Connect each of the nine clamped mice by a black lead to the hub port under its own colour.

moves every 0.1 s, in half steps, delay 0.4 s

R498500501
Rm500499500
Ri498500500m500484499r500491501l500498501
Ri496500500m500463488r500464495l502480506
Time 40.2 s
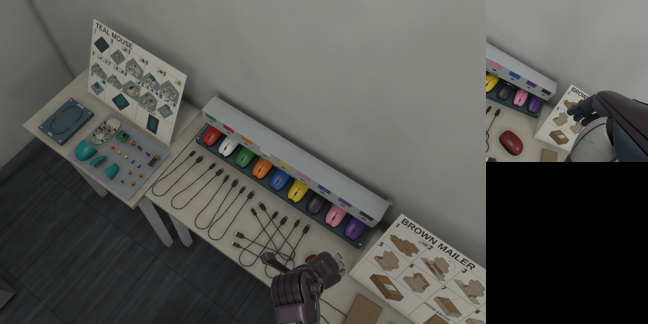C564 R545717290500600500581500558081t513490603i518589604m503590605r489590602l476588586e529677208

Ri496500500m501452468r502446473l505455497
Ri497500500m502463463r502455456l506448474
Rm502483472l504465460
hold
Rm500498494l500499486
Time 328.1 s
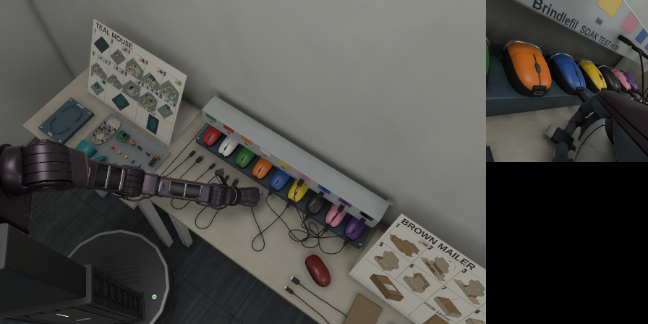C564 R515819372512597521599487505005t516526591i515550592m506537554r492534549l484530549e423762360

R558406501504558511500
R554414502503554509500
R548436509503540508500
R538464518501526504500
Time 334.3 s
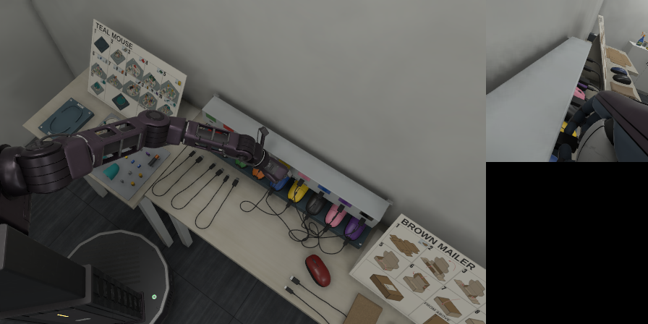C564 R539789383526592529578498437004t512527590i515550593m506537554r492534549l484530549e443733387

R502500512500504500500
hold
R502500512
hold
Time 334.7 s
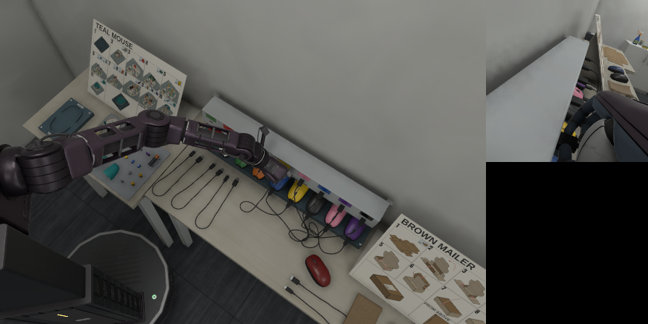C564 R539789383527592528576498435004t512527590i515550593m506537554r492534549l484530549e443732388

hold
R500500506t504513493i503486492
R498498501t500499500i500499500
R497498499t500498500i500502500
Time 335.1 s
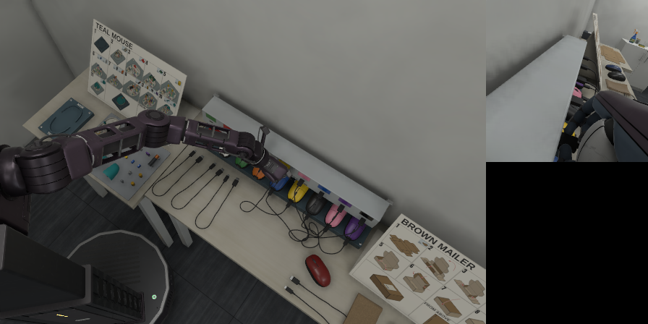C564 R539789383528592527574498433004t511527590i515550593m506537554r492534549l484530549e444732387

Rt500495500i500504500
R491496493t501491501i499510499m500500502r500500501l500501500
R486490484t502493500m500500505r500499502l499502501
R482476479t502497500i499505499r499501504
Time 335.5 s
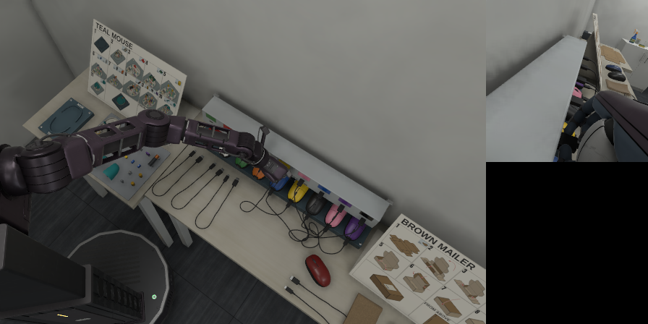C564 R539789383528592528574498433005t511526590i515550593m506537554r492534549l484530549e443732388

R476466481t502501499i500500499m500500505r499500504
R455464486497498503500t501502500m500500504l500501500
R428472494496496506500r500500502l500501500
R397484502492492507500r500500502e418500550
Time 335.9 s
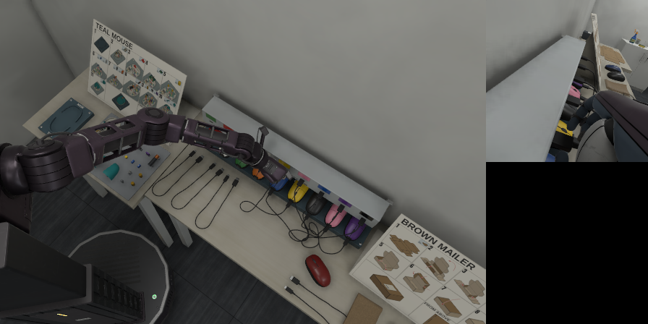C564 R538788381527592528575498433017t512518591i514560592m506537557r492533550l483531549e442732389

R382496508490492508500e406504546
R377518511491490510500
R383540511489490510500
R399570508489488510500
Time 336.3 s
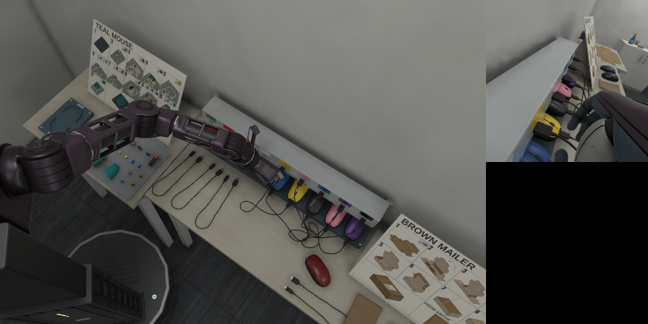C564 R528783379525593526576498435015t514520591i514559591m506537562r491534554l482532550e435732394

R415590505489490510500
R425600505491490510500
R430602506491490510500
R445592507492492507500
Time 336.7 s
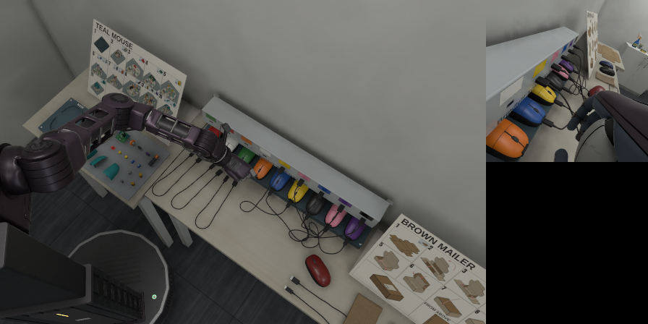C564 R506787381518596522580498440015t514520591i514559591m506537562r491534555l482532550e417734401

R462580507494494506500
R484562510
R495546510
R500526506
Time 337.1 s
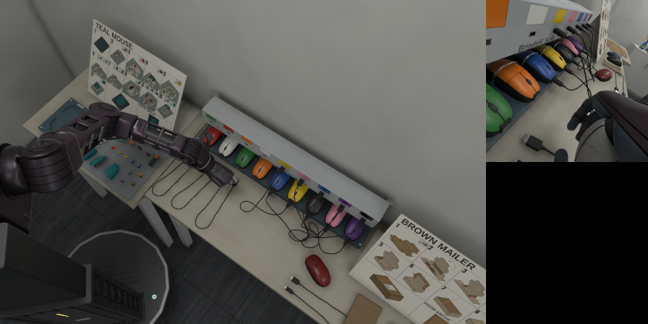C564 R492806382511598516584500446015t514520591i514559591m506537562r491534555l482532550e405741398

hold
hold
R500498500
hold
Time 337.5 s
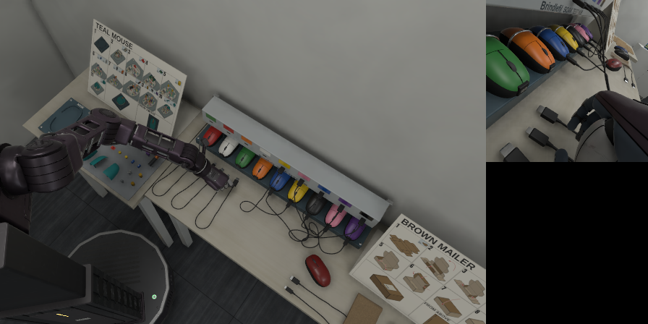C564 R489817384509599514585500447015t514520591i514559591m506537562r491534555l482532550e404744395

hold
R501512504t501504500i501495500
R505524507501498497500
R506532506t501504500
R503530503t500503500i500497500
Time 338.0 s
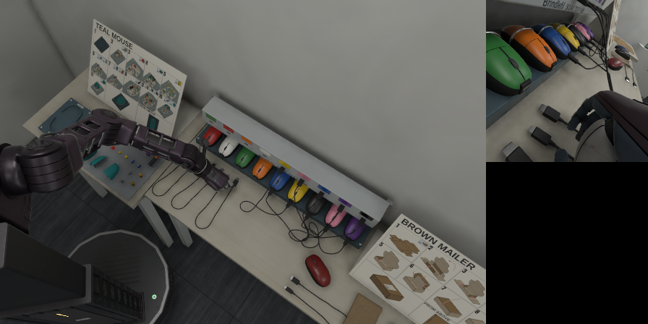C564 R489818384509599514585500447015t514520591i514559591m506537562r491534555l482532550e405744395

R500518500500500500500
R497508499t500498500i499500500
Rt500500499i500497499m500500499r500500499
Rt500502499i501496499m500500497r500500497l500500498
